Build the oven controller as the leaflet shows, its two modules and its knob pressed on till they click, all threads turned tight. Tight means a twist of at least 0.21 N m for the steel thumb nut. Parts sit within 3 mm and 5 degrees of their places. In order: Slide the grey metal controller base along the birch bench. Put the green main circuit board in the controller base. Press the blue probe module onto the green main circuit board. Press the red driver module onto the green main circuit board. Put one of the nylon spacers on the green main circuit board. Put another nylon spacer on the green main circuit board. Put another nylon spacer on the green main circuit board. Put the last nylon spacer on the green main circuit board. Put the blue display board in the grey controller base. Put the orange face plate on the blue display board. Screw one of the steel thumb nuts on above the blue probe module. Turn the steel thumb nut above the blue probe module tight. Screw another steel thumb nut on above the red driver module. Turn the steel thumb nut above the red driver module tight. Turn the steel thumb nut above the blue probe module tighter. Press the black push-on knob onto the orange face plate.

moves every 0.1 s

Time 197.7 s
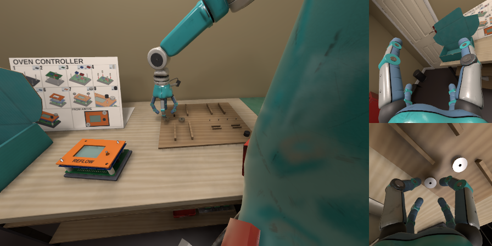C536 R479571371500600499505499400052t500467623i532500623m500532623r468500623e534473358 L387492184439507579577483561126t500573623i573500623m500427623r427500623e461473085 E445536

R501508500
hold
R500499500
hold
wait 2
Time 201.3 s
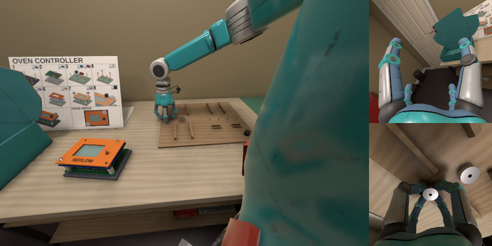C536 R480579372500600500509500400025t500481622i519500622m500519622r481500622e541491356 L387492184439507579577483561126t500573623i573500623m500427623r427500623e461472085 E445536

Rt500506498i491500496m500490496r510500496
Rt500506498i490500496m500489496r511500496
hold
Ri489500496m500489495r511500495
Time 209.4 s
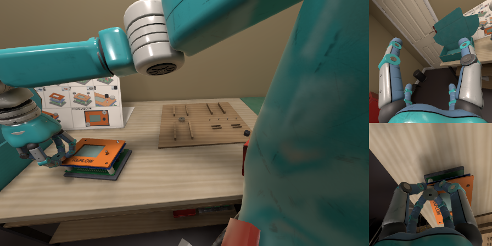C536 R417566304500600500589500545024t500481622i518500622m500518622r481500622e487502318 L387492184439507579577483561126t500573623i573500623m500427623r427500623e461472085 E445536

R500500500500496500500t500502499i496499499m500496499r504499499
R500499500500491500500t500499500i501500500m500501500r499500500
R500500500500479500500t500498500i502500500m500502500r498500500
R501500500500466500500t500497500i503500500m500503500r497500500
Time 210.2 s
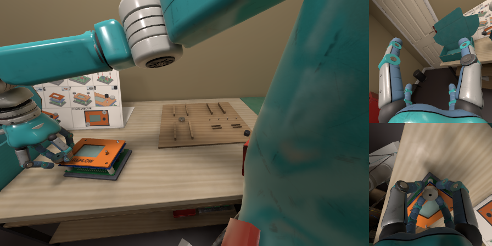C536 R417566304501600499508501600035t500475622i524500622m500524623r476500623e486499319 L387492184439507579577483561126t500573623i573500623m500427623r427500623e461472085 E445536

R501499500499441500500t500499501i502500501
R501499500499441500500t500499501
R500498500500441500500e496492500
R500499499500441500500
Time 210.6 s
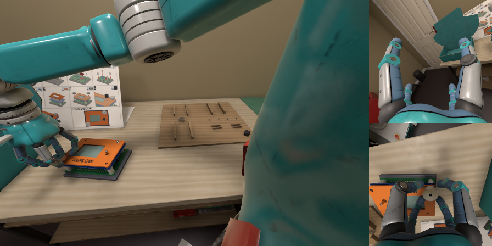C536 R417566304501600499428502570038t500474623i526500623m500525623r475500623e485497319 L387492184439507579577483561126t500573623i573500623m500427623r427500623e461472085 E445536

R500499500500441500500
R501499500500441499500
R500498500500441499500
R500498499499441499500
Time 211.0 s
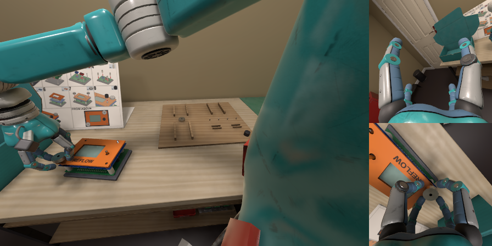C536 R417566304503600500401503489038t500474623i526500623m500525623r475500623e484495319 L387492184439507579577483561126t500573623i573500623m500427623r427500623e461472085 E445536

R501499499499441500500e498494502
R501499500499441500500
R500498500500441500500
R500499500500441500500
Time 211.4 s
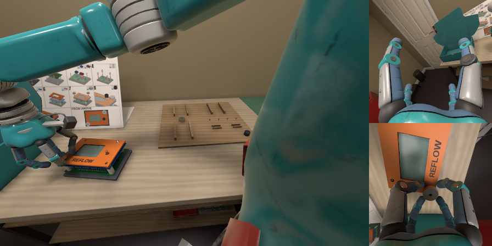C536 R417566304503600501445502416038t500474623i526500623m500525623r475500623e484493319 L387492184439507579577483561126t500573623i573500623m500427623r427500623e461472085 E445536

R501499500500441499500
R501499500500441499500
R500499499499441500500e499495502
R500498500499441500500
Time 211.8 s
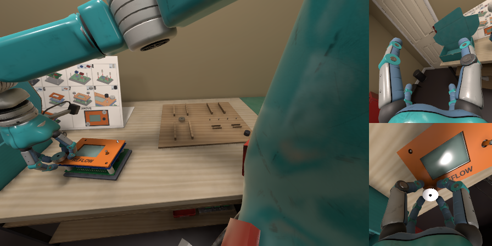C536 R417566304502600502529501404038t500474623i526500623m500525623r475500623e483492319 L387492184439507579577483561126t500573623i573500623m500427623r427500623e461472085 E445536

R501498500500441500500
R501499500500442500500
R501499500500447500500
R501499500499455499500
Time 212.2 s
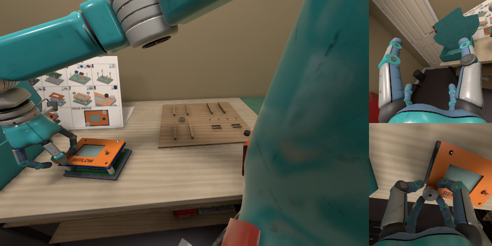C536 R417566304500600502589501455038t500474623i526500623m500525623r475500623e484491321 L387492184439507579577483561126t500573623i573500623m500427623r427500623e461472085 E445536

R501499499500473499500
R500499499500491500500
hold
hold
Rt500505500i496500500m500497501r503500501
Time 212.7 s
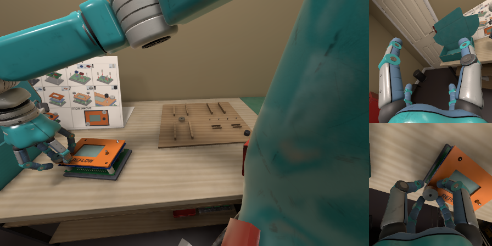C536 R417566304501600502595500470038t500474623i526500623m500525623r475500623e484491321 L387492184439507579577483561126t500573623i573500623m500427623r427500623e461472085 E445536

Rt500506500i495500500m500496501r504500501
Rt500506500i495500500m500495500r505500500
Rt500502499i498500499m500497499r502500499
Rt500505498i493500497m500493497r507500497
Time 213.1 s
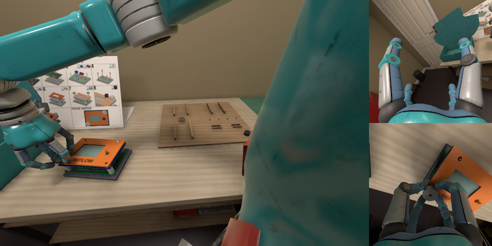C536 R417566304501600502595500469028t500480623i521500623m500521623r479500623e484491321 L387492184439507579577483561126t500573623i573500623m500427623r427500623e461472085 E445536

Rt500508496i488500495m500488495r512500495
R501498500500502500500t500506498i492500497m500492497r509500497
R501498500500511500500t500507497i491500496m500492496r509500496e499497500
R501498500500523500500i491500496m500491496r510500496
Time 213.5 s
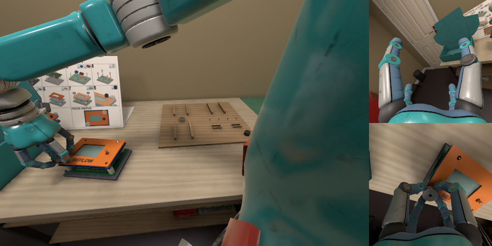C536 R417566304501600502593500463025t500481623i519500622m500519622r481500622e484491321 L387492184439507579577483561126t500573623i573500623m500427623r427500623e461472085 E445536

R501498500501538500500t500508497i490500496
R500498500501550501500
R500498500501555501500t500508496m500490496r511500495
R500498500500556500500i490500495e499501497
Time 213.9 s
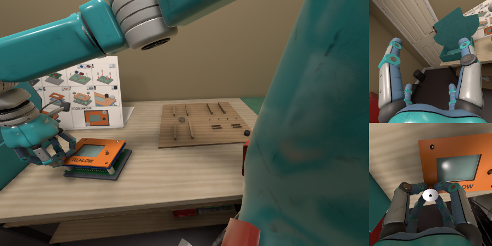C536 R417566304501600502550501413024t500481623i518500622m500519622r481500622e484492320 L387492184439507579577483561126t500573623i573500623m500427623r427500623e461472085 E445536

R500498500500557500500i489500495
R500498500501556500500m500489495r512500495
R500498500501556501500t500508496
R500498500501556501500i488500495m500488495
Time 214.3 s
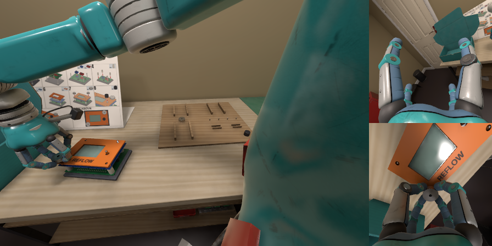C536 R417566304503600502480502402024t500482622i518500622m500519622r481500622e483493319 L387492184439507579577483561126t500573623i573500623m500427623r427500623e461472085 E445536

R500498500500556501500t500509496r512500494e500501500
R501498500500556500500i488500494r513500494
R501498500500556500500
R501498499501556500500i487500494m500487494
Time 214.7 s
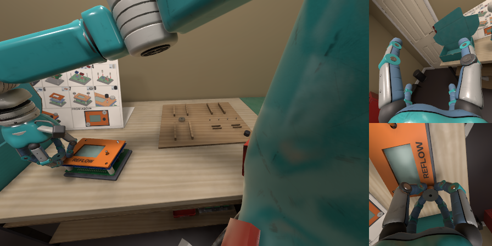C536 R417567304503600500409503458024t500482622i518500622m500519622r481500622e484494319 L387492184439507579577483561126t500573623i573500623m500427623r427500623e461472085 E445536

R501497499501557500500
R501498499500556500500t500510496r514500494e502501502
R501498500500556501500t500510495r514500493
R501497500501556501500
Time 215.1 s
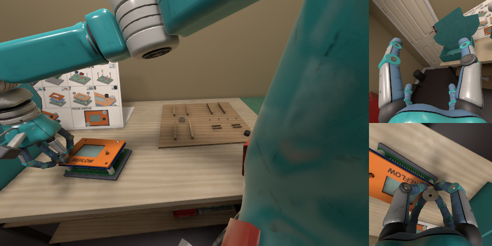C536 R417566304502600499408502539024t500482623i518500622m500519622r481500622e485495319 L387492184439507579577483561126t500573623i573500623m500427623r427500623e461472085 E445536

R501498500501556500500
R500498500500556500500
R501497500500556500500
R501497500501556500500e502503501
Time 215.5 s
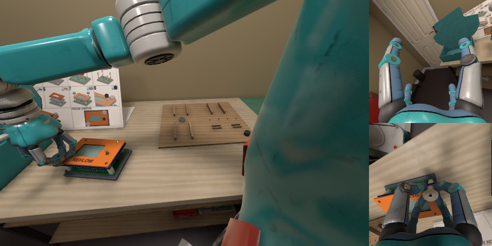C536 R417566304501600499467502595024t500482622i518500622m500519622r481500622e486498319 L387492184439507579577483561126t500573623i573500623m500427623r427500623e461472085 E445536

R501498499501556500500
R501498500501556501500
R501497500500556501500
R501497500500555500500e502504498
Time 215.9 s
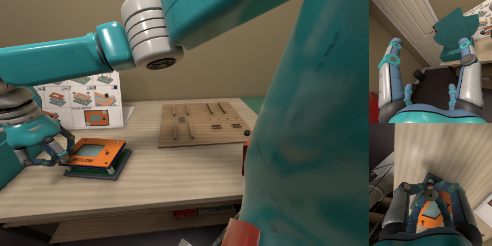C536 R417566304500600500548501588024t500482622i518500622m500519622r481500622e487500319 L387492184439507579577483561126t500573623i573500623m500427623r427500623e461472085 E445536

R501498499500550500500
R501498499501542500500
R501498499501526500500
hold
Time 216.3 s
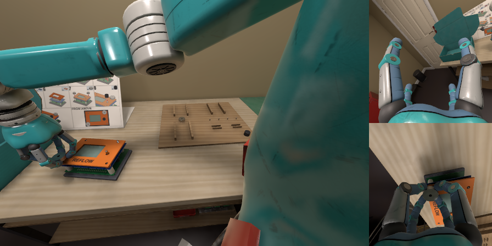C536 R417567304500600501589500546024t500482622i518500622m500519622r481500622e487502318 L387492184439507579577483561126t500573623i573500623m500427623r427500623e461472085 E445536

hold
hold
R500497500500496500500t500505498i493500497m500493497r507500497
R501497500500491500500t500499500i499500500m500499500r501500500
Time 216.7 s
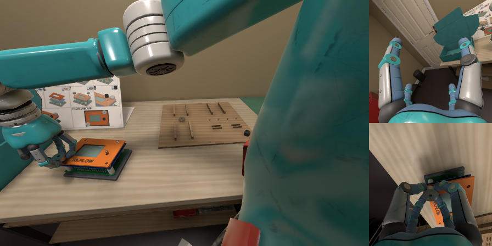C536 R417567304500600501589500545024t500482622i518500622m500519622r481500622e487502318 L387492184439507579577483561126t500573623i573500623m500427623r427500623e461472085 E445536

R501497500500479500500t500498500i502500500m500502500r499500500
R501498500499466500500t500498500i503500500m500503500r497500500
R500498499499454500500t500497500i504500500m500504500r496500500e498493504
R500499500500446500500t500497500i503500500
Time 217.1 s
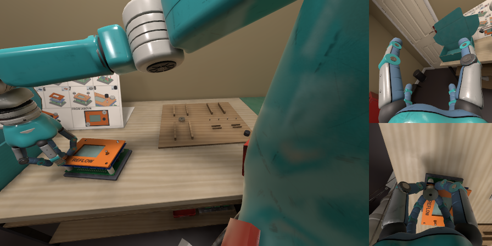C536 R417566304500600500558500582030t500479623i521500622m500521622r479500623e487501319 L387492184439507579577483561126t500573623i573500623m500427623r427500623e461472085 E445536

R501499500500442500500t500497500i503500500m500503500r497500500
R501499499499441499500t500497500m500503500r498500500
R501499500499441499500i502500500r498500500
R500499500499441500500i502500501m500502501e496493500
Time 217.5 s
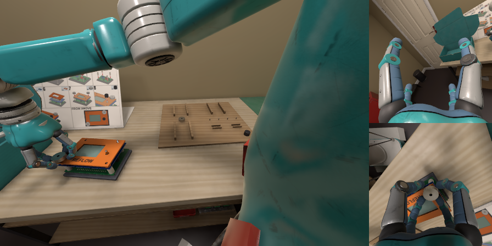C536 R417566304501600499475502597037t500475623i524500622m500525622r476500623e486498319 L387492184439507579577483561126t500573623i573500623m500427623r427500623e461472085 E445536

R500499500500441500500
R500498500500441500500
R501499499499441499500
R500499500499441500500
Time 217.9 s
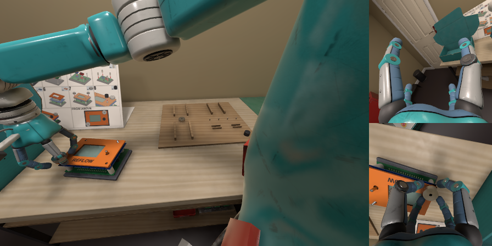C536 R417566304502600499409503542038t500474623i526500623m500526623r475500623e485496319 L387492184439507579577483561126t500573623i573500623m500427623r427500623e461472085 E445536

R500499500500441500500e497494500
R500498500500441500500
R501498499500441499500
R501499500500441499500
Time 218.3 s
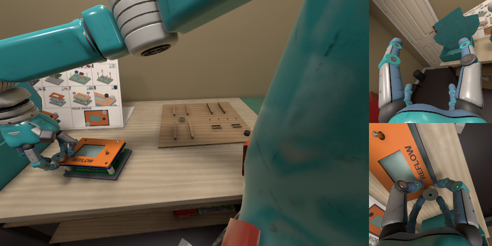C536 R417566304503600500409503458038t500474623i526500623m500526623r475500623e484494319 L387492184439507579577483561126t500573623i573500623m500427623r427500623e461472085 E445536

R500499500499441500500
R500499499499441500500e499495501
R501499499500441500500
R501498500500441500500
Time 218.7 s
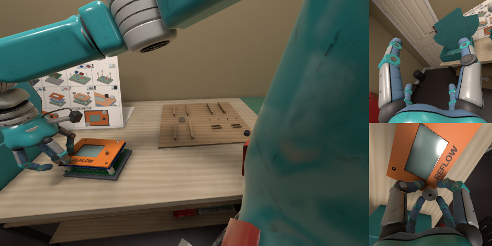C536 R417566304502600502474502403038t500474623i526500623m500526623r475500623e483492319 L387492184439507579577483561126t500573623i573500623m500427623r427500623e461472085 E445536

R501498500500441499500
R500499500499441499500
R500499499499441500500e499495502
R501499500500442500500
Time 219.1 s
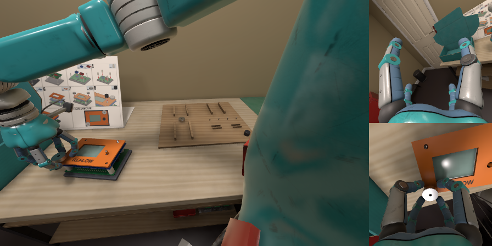C536 R417566304501600502558501419038t500474623i526500623m500526623r475500623e483491320 L387492184439507579577483561126t500573623i573500623m500427623r427500623e461472085 E445536

R501498500500447500500
R501499500499455500500
R500499500500474500500
R500499500500491500500
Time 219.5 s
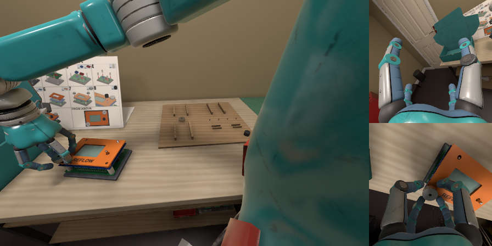C536 R417566304500600502595500468038t500474623i526500623m500526623r475500623e484491321 L387492184439507579577483561126t500573623i573500623m500427623r427500623e461472085 E445536

R500499499500498500500
hold
R501499500
Rt500503501i495500500m500495500r503500501
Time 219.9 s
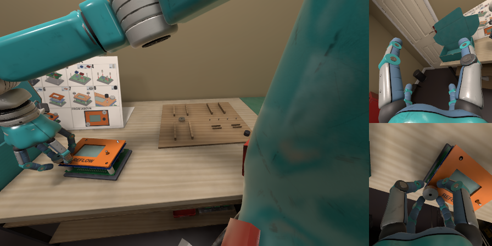C536 R417566304500600502595500470038t500475623i526500623m500526623r475500623e484491321 L387492184439507579577483561126t500573623i573500623m500427623r427500623e461472085 E445536

Rt500504501i494500500r504500501
Rt500505500i494500500m500494500r504500500
Rt500502499i497500499m500498499
Rt500506498i492500497m500492497r508500497
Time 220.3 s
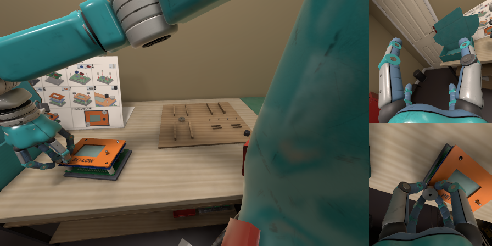C536 R417566304500600502595500470028t500479623i520500623m500520623r479500623e484491321 L387492184439507579577483561126t500573623i573500623m500427623r427500623e461472085 E445536

Rt500509496i487500494m500487494r513500494
R500498499500502500500r512500495
R500498499500512500500t500508497m500490496
R500498499500524500500
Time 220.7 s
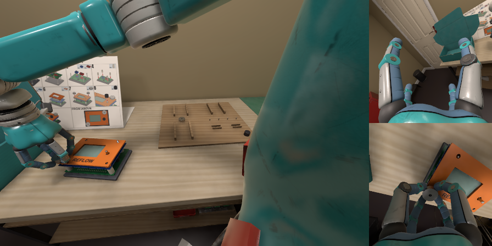C536 R417566304501600502591500458024t500481623i518500622m500518622r481500622e484491321 L387492184439507579577483561126t500573623i573500623m500427623r427500623e461472085 E445536

R500498499500538500500t500508497m500490496
R500498499501550500500i488500495e500500498
R500498500501555500500m500489495r511500495
R500498500501556501500
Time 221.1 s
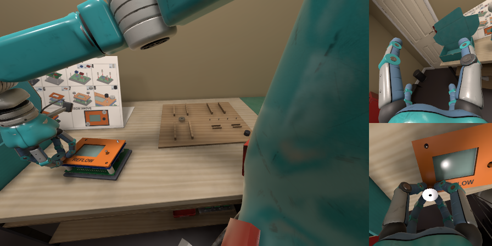C536 R417566304502600502540501408024t500481623i518500623m500518622r481500622e483491320 L387492184439507579577483561126t500573623i573500623m500427623r427500623e461472085 E445536

R500498500501556501500t500509496i487500494m500488495r512500495
R500498500500556500500e500500498
R500498500500556500500
R500498500501556500500m500487494r513500494
